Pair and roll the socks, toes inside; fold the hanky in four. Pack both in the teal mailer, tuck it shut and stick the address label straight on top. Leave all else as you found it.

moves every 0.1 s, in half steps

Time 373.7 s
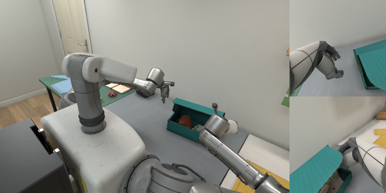C531 R605645419500567574599508492002t518547633i525568635m506564635r489560631e606629302 L535634470510599504467507406045t514480634i525419635m507419635r489419632e439601480

L504432499516540520500
Rt501511496 L513414489514542503500e492450500
Rt501513495i499495499m500494497 L523406481511542496500e492450500
Rt501510496i500497499 L535414471510540494500e507460497
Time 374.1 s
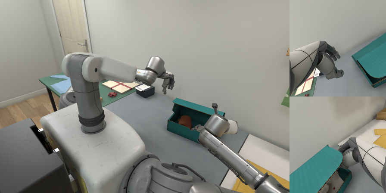C531 R604645419500567574599508492002t518548633i525568636m507564635r489560631e606629302 L538617468508599511441514421044t514479634i525419635m507419635r489419632e439590480

Rt501509496 L545432465507534495500e524470495
Rt501509496i500496499 L560466454503520497500
Rt501509496 L574494445498508498500
L582512439498504500500
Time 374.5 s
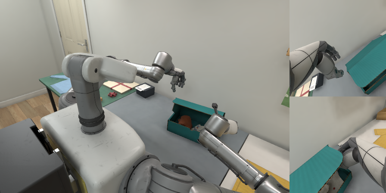C531 R605645419500567574599508492002t518547632i525568635m507564635r489560631e606629302 L552611459511599511431516429044t514479634i525419635m507419635r489419632e450586478

L582516437
L583514435500502500500
L582516437498502500500e595506462
L582516437498502500500e589504459
